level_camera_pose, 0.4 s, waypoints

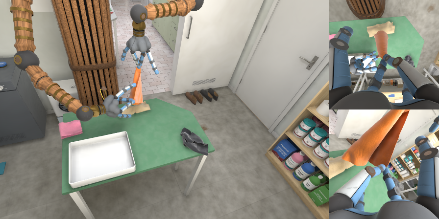R -129 782 834, 76 19 62, 63 -3 -77, 0, tips 0 -8 181, 115 0 177, 0 6 182, -117 0 177. L -95 598 954, 0 100 0, 48 1 88, 0, tips 0 10 182, 115 0 177, -4 -4 181, -123 0 175. Base. Camera 1860, 7 70 71, 100 -9 0
R468695459576519562563497423000t500500500i500500500m500500500r500500500 L476650488500600500548501588000t500500500i500500500m500500500r500500500 B500500500

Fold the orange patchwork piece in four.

R472694461576539553559494420000t500521487m500471483r501500500 L484654496500600500531500595000t500477486m504527483r494500496
